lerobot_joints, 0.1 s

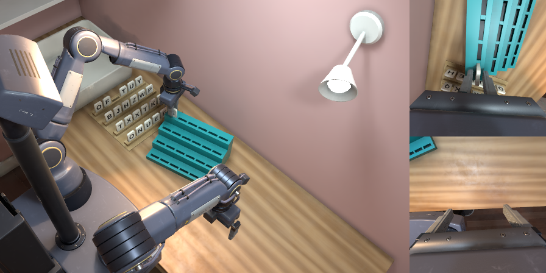R joints 4 -15 -8 126 -24 67 -3, 261 -320 281, 0 0 -100, 0 -100 0, 110. L joints -4 47 11 82 -33 61 -46, 543 126 164, 0 0 -100, -97 -24 0, 21. Torso joints 529. Base. Camera -168 -573 1342, 48 36 -80, 66 -75 6
{"right_j1.pos": 4.3, "right_j2.pos": -14.9, "right_j3.pos": -7.5, "right_j4.pos": 125.8, "right_j5.pos": -23.6, "right_j6.pos": 66.6, "right_j7.pos": -2.6, "right_grip.pos": 100, "left_j1.pos": -4.1, "left_j2.pos": 47.2, "left_j3.pos": 11.2, "left_j4.pos": 81.6, "left_j5.pos": -32.6, "left_j6.pos": 60.6, "left_j7.pos": -45.6, "left_grip.pos": 19, "t1.pos": 528.7, "forward.pos": 0.0, "left.pos": 0.0, "turn_left.pos": 0.0}

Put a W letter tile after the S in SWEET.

{"right_j1.pos": 4.3, "right_j2.pos": -14.9, "right_j3.pos": -7.5, "right_j4.pos": 125.8, "right_j5.pos": -23.6, "right_j6.pos": 66.6, "right_j7.pos": -2.6, "right_grip.pos": 100, "left_j1.pos": -4.3, "left_j2.pos": 46.0, "left_j3.pos": 11.6, "left_j4.pos": 81.1, "left_j5.pos": -32.1, "left_j6.pos": 62.4, "left_j7.pos": -46.1, "left_grip.pos": 19, "t1.pos": 528.7, "forward.pos": -0.1, "left.pos": 0.0, "turn_left.pos": 0.0}
